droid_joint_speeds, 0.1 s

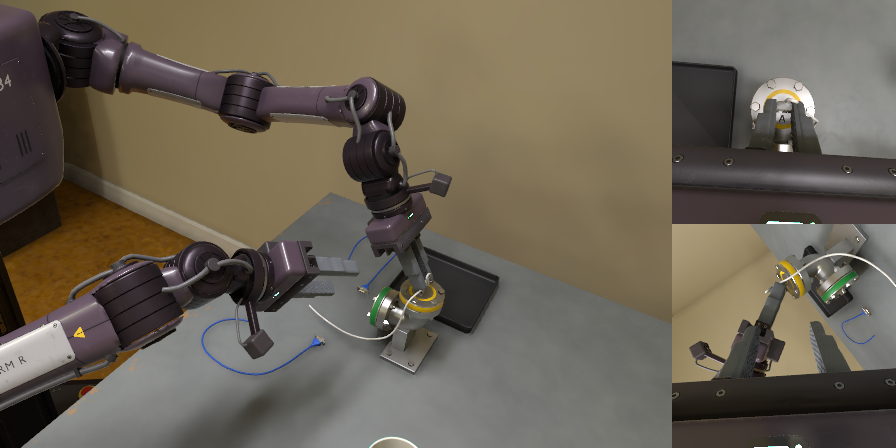R joints 43 18 -40 94 -41 -26 -12, 625 94 207, 57 74 -37, -54 0 -84, 50. L joints 69 29 -45 64 -76 -40 93, 721 211 157, 52 -7 -85, -14 -99 -1, 14. Torso joints 704. Camera 819 -458 722, -28 76 -58, 92 39 7

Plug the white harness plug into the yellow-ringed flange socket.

[-0.02, 0.02, -0.01, 0.02, 0.05, 0.02, -0.04, 0.55, 0.00, 0.00, 0.00, 0.00, 0.00, 0.00, 0.00, 1.00, 0.000]
